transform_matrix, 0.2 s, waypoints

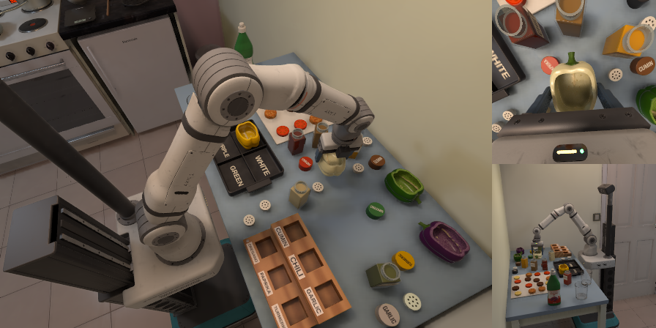R 613 36 113, 4 13 -99, 95 -30 0, 84. Base. Camera 215 -316 787, 16 54 -83, 93 -37 -7
matrix: 0.297 0.954 0.038 0.613 0.945 -0.300 0.131 0.036 0.136 -0.003 -0.991 0.113; gripper: 0.084
base: 0.000 0.000 0.000

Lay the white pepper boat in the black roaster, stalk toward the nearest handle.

matrix: 0.450 0.891 0.059 0.601 0.883 -0.453 0.123 0.045 0.136 -0.003 -0.991 0.128; gripper: 0.082
